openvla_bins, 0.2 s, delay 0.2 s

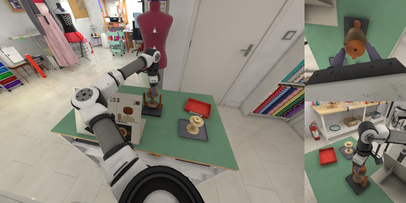R 2 -75 677, 0 72 69, -13 -68 72, 63. Camera 611, 0 -72 -69

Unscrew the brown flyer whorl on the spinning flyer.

128 128 128 130 191 188 145
